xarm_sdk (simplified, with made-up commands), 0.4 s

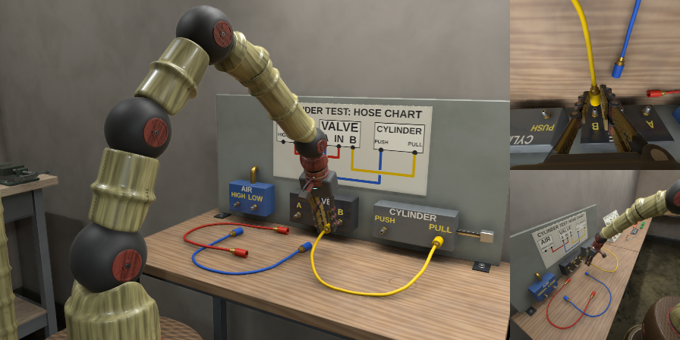R 649 -289 88, 40 -11 -91, 26 96 0, 21. Base. Camera -592 -462 513, 93 29 -21, 30 -96 -1
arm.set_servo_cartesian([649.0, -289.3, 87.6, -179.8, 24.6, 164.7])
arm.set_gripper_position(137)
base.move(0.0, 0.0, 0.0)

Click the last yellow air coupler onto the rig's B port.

arm.set_servo_cartesian([654.2, -290.7, 86.5, -179.7, 25.0, 164.3])
arm.set_gripper_position(83)
